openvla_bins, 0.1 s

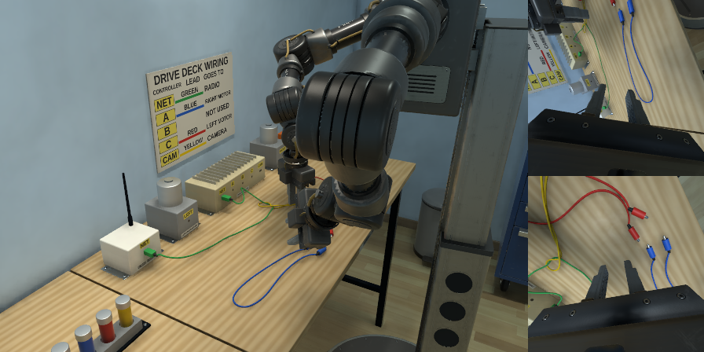R 90 75 1228, 4 89 46, 53 37 -77, 30. L 61 117 945, -35 35 87, 6 93 -35, 36. Base. Camera 681, 0 -91 -42

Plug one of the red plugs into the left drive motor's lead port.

139 135 124 129 110 116 70 128 128 128 128 128 128 84 128 128 128
